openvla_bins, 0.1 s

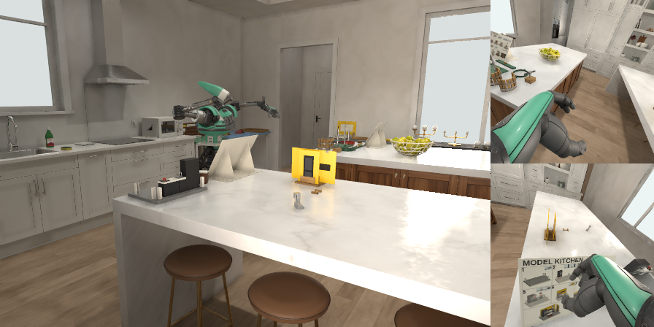R -89 -269 2409, 33 90 30, 40 16 -90, 19, tips 15 23 124, 15 71 126, 7 43 74, -10 41 65, -21 39 59. L 265 -433 3115, 5 78 -62, -100 2 -6, 64, tips 15 -7 124, 24 -86 125, 6 -86 125, -10 -40 66, -22 -40 59. Base. Camera 519, 0 -98 -19

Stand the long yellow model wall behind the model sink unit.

128 128 128 128 128 128 50 128 128 128 128 128 128 128 128 128 128 128 128 128 128 128 128 128 128 128 128 128 170 128 128 128 128 128 128 128 128 128 128 128 128 128 128 128 138 135 126
